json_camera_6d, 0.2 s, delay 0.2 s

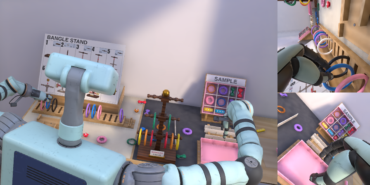R 352 162 1427, -9 84 53, 14 -52 84, 38, tips 12 14 104, 18 65 106, 3 65 105. L -454 37 1713, 16 24 96, -97 -12 20, 3, tips 13 -32 105, 18 -48 106, 3 -47 106. Base. Camera 1801, 9 -84 -53
{"right": {"position": [0.352, 0.162, 1.427], "rotation": [-0.986, -0.149, 0.076, 0.144, -0.520, 0.842], "gripper": 0.038, "thumb": [0.012, 0.014, 0.104], "index": [0.018, 0.065, 0.106], "middle": [0.003, 0.065, 0.105]}, "left": {"position": [-0.454, 0.037, 1.713], "rotation": [-0.159, 0.963, -0.216, -0.973, -0.117, 0.197], "gripper": 0.003, "thumb": [0.013, -0.032, 0.105], "index": [0.018, -0.048, 0.106], "middle": [0.003, -0.047, 0.106]}, "base": [0.000, 0.000, 0.000]}

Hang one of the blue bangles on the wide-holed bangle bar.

{"right": {"position": [0.352, 0.162, 1.427], "rotation": [-0.986, -0.150, 0.075, 0.144, -0.520, 0.842], "gripper": 0.038, "thumb": [0.012, 0.014, 0.104], "index": [0.018, 0.065, 0.106], "middle": [0.003, 0.065, 0.105]}, "left": {"position": [-0.458, 0.026, 1.659], "rotation": [-0.160, 0.963, -0.216, -0.973, -0.117, 0.197], "gripper": 0.000, "thumb": [0.014, -0.040, 0.102], "index": [0.017, -0.043, 0.104], "middle": [0.003, -0.045, 0.105]}, "base": [0.000, 0.000, 0.000]}
